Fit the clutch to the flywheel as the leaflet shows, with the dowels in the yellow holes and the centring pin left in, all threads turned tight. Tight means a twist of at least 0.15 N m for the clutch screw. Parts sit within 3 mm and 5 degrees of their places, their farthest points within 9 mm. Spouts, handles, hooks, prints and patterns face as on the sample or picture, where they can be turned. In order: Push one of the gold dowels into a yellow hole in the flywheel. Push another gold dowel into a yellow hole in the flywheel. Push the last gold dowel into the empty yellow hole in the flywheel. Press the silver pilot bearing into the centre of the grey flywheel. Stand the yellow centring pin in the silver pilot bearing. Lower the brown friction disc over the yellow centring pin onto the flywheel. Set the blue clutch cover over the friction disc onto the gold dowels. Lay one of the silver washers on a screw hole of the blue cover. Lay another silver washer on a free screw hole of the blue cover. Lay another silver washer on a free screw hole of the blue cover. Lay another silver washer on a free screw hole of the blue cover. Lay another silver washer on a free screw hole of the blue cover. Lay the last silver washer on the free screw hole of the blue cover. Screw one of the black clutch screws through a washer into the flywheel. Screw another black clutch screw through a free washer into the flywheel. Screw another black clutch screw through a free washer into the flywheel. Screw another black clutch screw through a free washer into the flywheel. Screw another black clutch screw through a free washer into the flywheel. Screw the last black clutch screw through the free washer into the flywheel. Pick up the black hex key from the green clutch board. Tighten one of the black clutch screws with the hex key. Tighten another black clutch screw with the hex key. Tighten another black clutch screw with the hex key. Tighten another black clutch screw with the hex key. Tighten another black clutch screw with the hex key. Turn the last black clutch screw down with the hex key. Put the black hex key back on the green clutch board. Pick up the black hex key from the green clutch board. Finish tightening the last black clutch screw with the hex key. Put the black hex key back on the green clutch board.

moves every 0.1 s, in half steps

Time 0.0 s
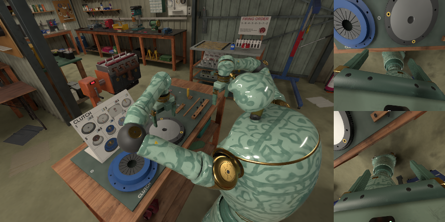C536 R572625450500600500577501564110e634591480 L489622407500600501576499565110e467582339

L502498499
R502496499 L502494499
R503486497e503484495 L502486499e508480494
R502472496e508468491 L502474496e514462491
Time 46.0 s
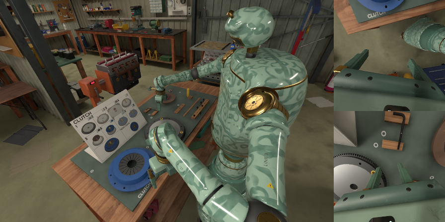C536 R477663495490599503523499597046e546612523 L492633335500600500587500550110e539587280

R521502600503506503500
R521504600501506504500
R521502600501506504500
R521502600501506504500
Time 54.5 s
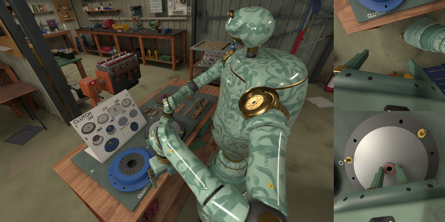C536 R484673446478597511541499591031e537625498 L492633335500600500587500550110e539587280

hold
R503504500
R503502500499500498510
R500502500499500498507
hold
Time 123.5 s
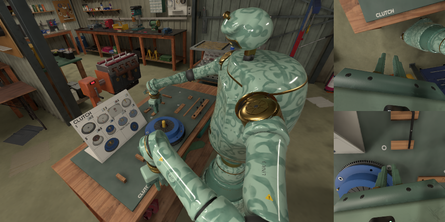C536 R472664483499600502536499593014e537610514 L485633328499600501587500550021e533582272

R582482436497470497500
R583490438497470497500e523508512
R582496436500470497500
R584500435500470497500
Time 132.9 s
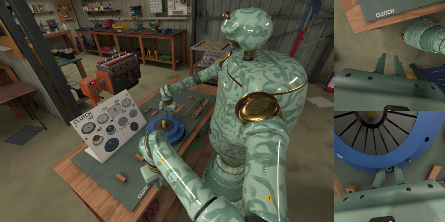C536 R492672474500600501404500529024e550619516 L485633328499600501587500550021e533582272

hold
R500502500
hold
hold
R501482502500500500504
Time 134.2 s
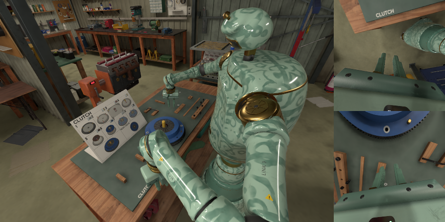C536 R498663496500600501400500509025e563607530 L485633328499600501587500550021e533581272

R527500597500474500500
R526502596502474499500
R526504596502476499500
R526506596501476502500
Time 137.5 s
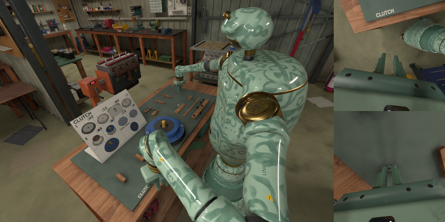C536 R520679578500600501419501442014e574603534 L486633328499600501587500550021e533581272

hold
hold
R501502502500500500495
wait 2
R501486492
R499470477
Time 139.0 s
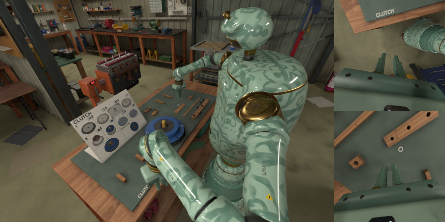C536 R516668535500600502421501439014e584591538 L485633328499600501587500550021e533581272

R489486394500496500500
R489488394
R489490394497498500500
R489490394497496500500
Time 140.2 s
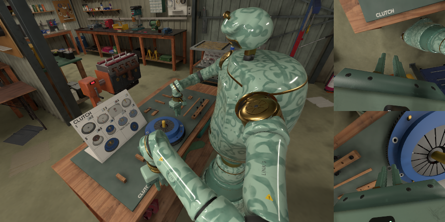C536 R508662465501600501425501434014e554617521 L485633328499600501587500550021e533581272

R490494396e429524437
R490496396498498501500e429520431
R491498393498498501500e433518426
R490500396498498501500e439514421
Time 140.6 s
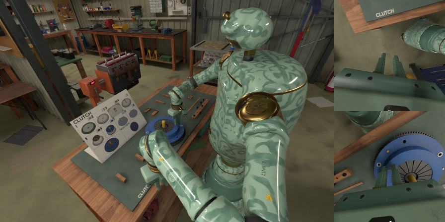C536 R506662444500600501426501433014e538621506 L485633328499600501587500550021e533582272

R491506403500496500500e453514422
R494514416
R496524443
R498528470
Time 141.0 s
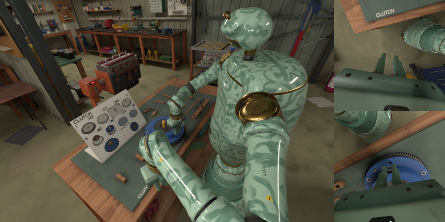C536 R504666425501600502427502432014e530624490 L485633327499600501587500550021e533581272

R499518490
R500506500498500501500
hold
hold
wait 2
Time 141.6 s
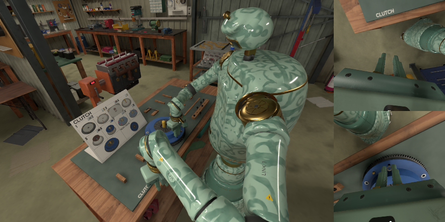C536 R504668425500600501427501432014e532626489 L485633328499600501587500550021e533581272

hold
R500500503
hold
R500500500
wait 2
R503510500
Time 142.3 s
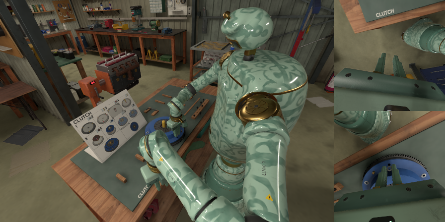C536 R503668425500600501427501432014e532626489 L485633328499600501587500550021e533581272

R504518499
R503520497
R502518499
R500512500
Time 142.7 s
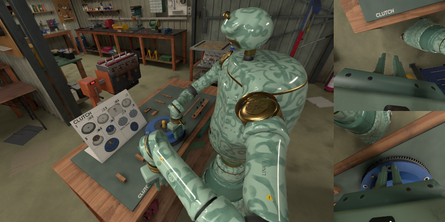C536 R504672425500600501427501432014e534629488 L485633328499600501587500550021e533581272

R500506500500500500510
R502502499500500500507
R503502500
hold
hold
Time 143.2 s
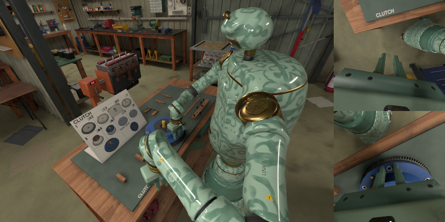C536 R504673425500600501427501432024e534629488 L485633328499600501587500550021e533581272

hold
hold
hold
hold
R501482502500500500504
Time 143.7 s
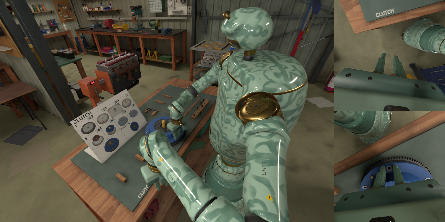C536 R504673425500600501427501432021e534629488 L485633328499600501587500550021e533581272

R501460507e485482510
R501452523
R504454541
R507472567500498500500
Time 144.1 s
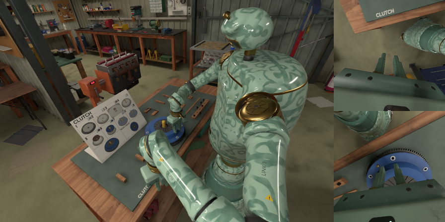C536 R504664430500600501427501432025e532624494 L485633327499600501587500550021e533581272

R509490592
R508498603e559492579
R510500604e566492572
R510500604502498499500e568486568
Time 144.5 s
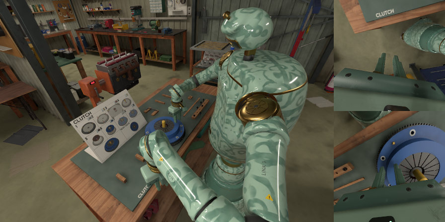C536 R507662454500600501428500431025e544621511 L485633328499600501587500550021e533582272

R508502603
R508508603
R508514603
R508518603500498500500
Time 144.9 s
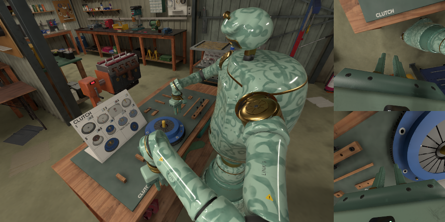C536 R509664477500600501429501430025e559616523 L485633328499600501587500550021e533581272

R508518603
R508518603e561472532
R508518603
R510518602
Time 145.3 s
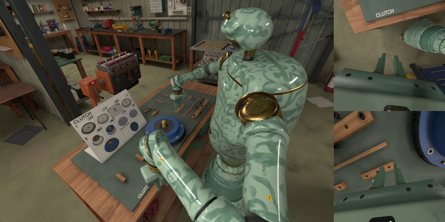C536 R510668497501600501429501430025e573609531 L485633328499600501587500550021e533582272

R508518603501498502500
R509518597
R507518589
R504514567
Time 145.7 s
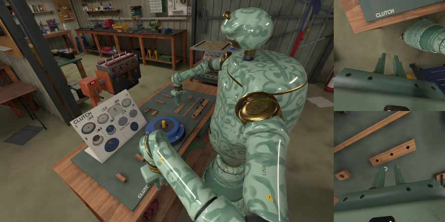C536 R512672521500600501430501429025e580602535 L485633328499600501587500550021e533582272

R503510544502498499500
R502504521
hold
hold
hold
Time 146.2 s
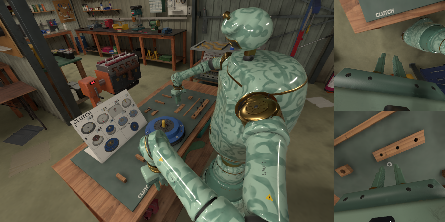C536 R513673525501600501430501428025e581600536 L485633328499600501587500550021e533582272

hold
R500500500
R500506500
R501518502
R501526502
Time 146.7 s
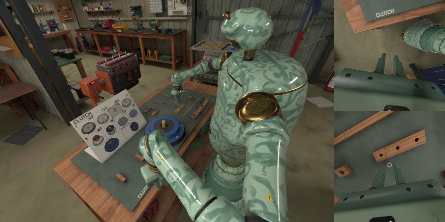C536 R513675525501600501430501428025e581602535 L485633328499600501587500550021e533582272

R502528499
R502522499
R500512500
R500506500
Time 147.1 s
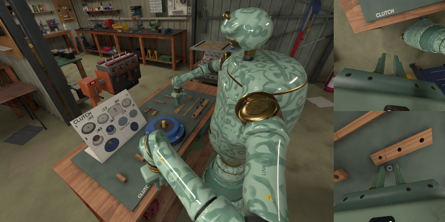C536 R513680525501600501430501428025e581604534 L485633328499600501587500550021e533582272

hold
hold
R500502500500500500485
hold
hold
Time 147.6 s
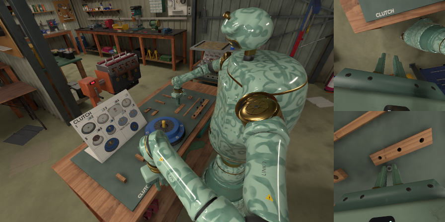C536 R513680525500600501430501428015e581604534 L486633328499600501587500550021e533582272

hold
R500502500500500500494
R500502500500500500504
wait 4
R496484493
R489466483500502500500
R468460462
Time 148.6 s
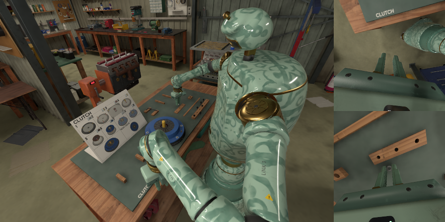C536 R511676523500600501430501429015e580604534 L485633328499600501587500550021e533582272

R451464439500502500500
R441466427500504500500
R434470422500506500500
R435476419
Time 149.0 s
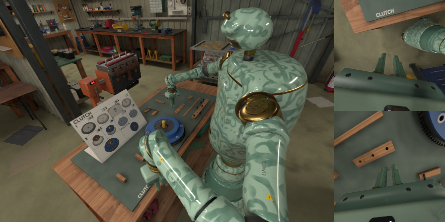C536 R499669508500600501428501431015e567611529 L485633328499600501587500550021e533582272

R435480419500504500500
R435482419498504501500e421528449
R435486419498504501500
R433492418501504502500
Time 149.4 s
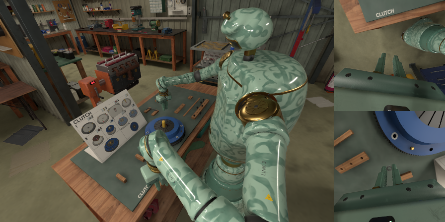C536 R484666490501600501425501433015e549616519 L485633328499600501587500550021e533582272

R433494418501506502500
R437498422
R442504428498504501500
R456510445
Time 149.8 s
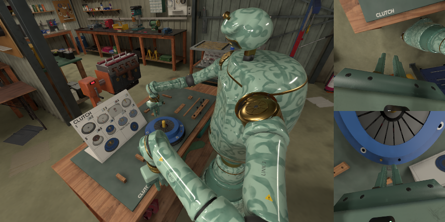C536 R470666473501600501423501436015e533617504 L485633328499600501587500550021e533582272

R473514465
R490510485
hold
R501500502
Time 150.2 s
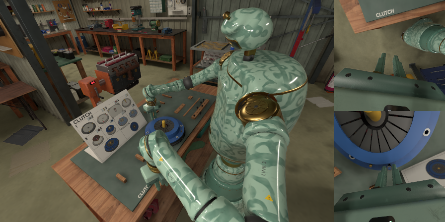C536 R466668468500600501423501436015e530618499 L485633328499600501587500550021e533582272

hold
R500500500
R500508500
R501518502
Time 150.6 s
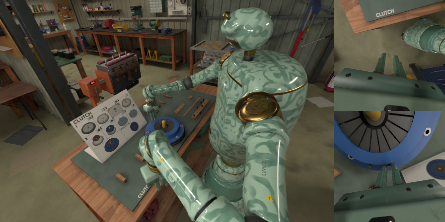C536 R466669469500600501423501436015e530618499 L485633328499600501587500550021e533582272

R503520500
R500518500
R500512500
R502506499500502500510
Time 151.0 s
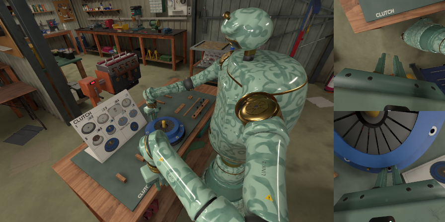C536 R466673469500600501423501436015e531620498 L485633328499600501587500550021e533582272

R500502500500502500506
hold
hold
hold
hold
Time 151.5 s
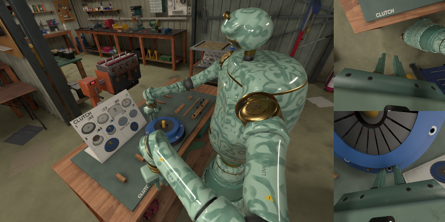C536 R466673469500600501422501437021e531620498 L486633328499600501587500550021e533582272

R500486500
R500470500
R500452500e495486507
R501444502
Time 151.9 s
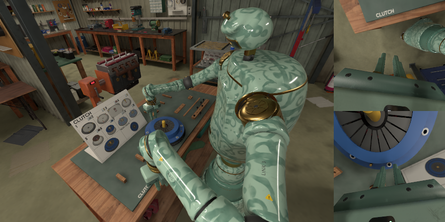C536 R466665469500600500422500437021e530618499 L485633328499600501587500550021e533582272

R503452500
R502468499
R500484500
hold
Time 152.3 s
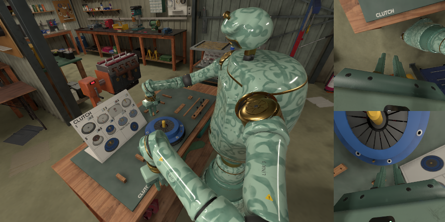C536 R466659469500600501422501437021e529615501 L485633328499600501587500550021e533581272

R500498500
hold
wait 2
B500503496
B501512483
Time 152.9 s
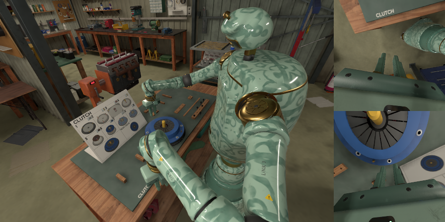C536 R466659469500600500422500437021e529614501 L485633328499600501587500550021e532581271

B504525465
B506535451
B506541442
B507544439
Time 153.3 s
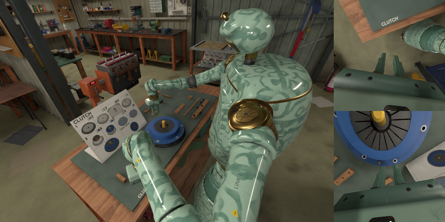C536 R472659471500600500414501449021e539614494 L471633328499600501593500537021e510581266

B507541442
B505534452
B503524467
B501511484
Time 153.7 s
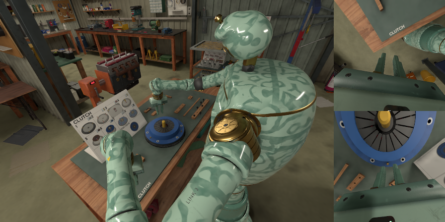C536 R478659472501600501407501462021e548614485 L457633331500600501597500523021e486581264

hold
hold
hold
hold
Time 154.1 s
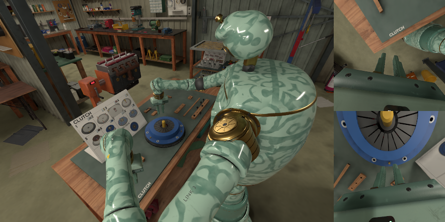C536 R479659473500600500407500463021e549614485 L457633332499600501597501523021e485581265

hold
hold
hold
hold
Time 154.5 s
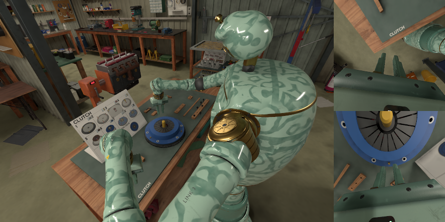C536 R479659472500600500407501463021e548614485 L457633332499600501597500523021e485581264

hold
R516498510500506500504
R536496524500512500500
R558494540500516500500
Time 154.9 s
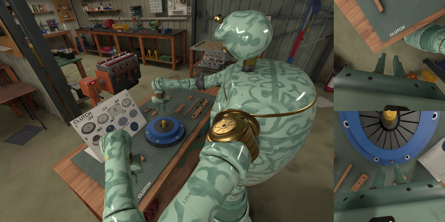C536 R482659475500600501406501467025e552614488 L457633332499600501597500523021e485581264

R574494550500522500500
R580494555500526500500
R583496555499526498500
R585498557499528498500
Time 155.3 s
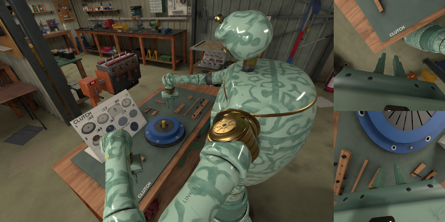C536 R497657485500600501402500482025e570612498 L457633332499600501597500523021e486581264

R583500558499528498500
R583502558500526500500e587478523
R585504557500526500500e588474517
R585504557500526497500
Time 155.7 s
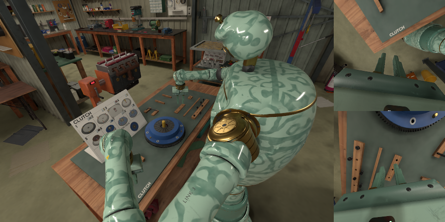C536 R518658499500600501400500505025e590606503 L457633332499600501597500523021e486581264

R582506557500526497500
R582510557500526500500
R582512557500526500500
R582512557500526500500
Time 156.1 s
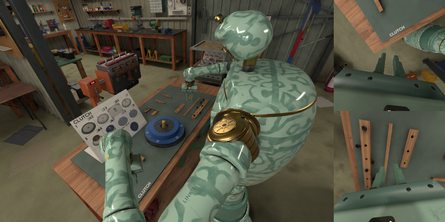C536 R536660511500600501403500525025e607594505 L457633332499600501597500523021e486581264

R582514557500526500500
R580516555500526500500
R580518555500526500500
R576518553500524500500
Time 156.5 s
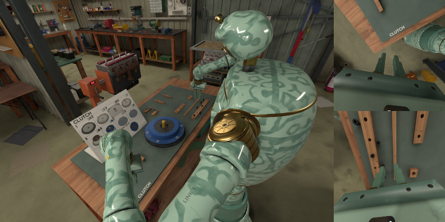C536 R552662522500600501409500542025e617577505 L457633332499600501597500523021e486581264

R570518549502522499500
R554514536502518499500
R535510523500512500500
R517506511
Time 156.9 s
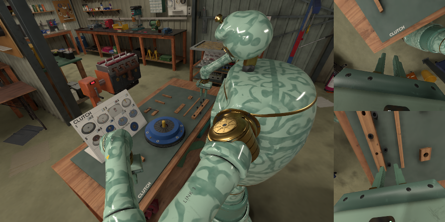C536 R566666532500600502417499555025e618569505 L457633332499600501597500523021e486581264

hold
hold
hold
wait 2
R500498497
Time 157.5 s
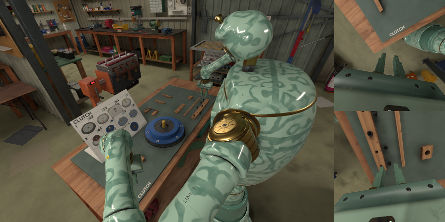C536 R567666533500600502417499556025e618569505 L457633332499600501597500523021e485581264

hold
hold
R500500500
hold
R500502500
